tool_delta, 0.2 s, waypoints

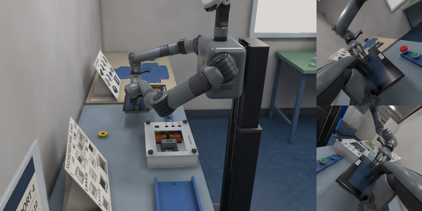R -123 791 1928, 0 96 -27, 4 -27 -96, 66, tips 17 4 123, 27 87 124, 6 87 124, -13 40 66. L -121 792 1763, 0 97 26, 4 26 -97, 67, tips 17 -4 123, 27 -87 124, 6 -88 124, -13 -40 67. Base. Camera 928, 0 41 91, 100 -1 0

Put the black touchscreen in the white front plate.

R499507499499500499485t502523498i500500500m500500500r500501499 L503493496501500500485t503473498i500500500m500501500r500500500 B499500498
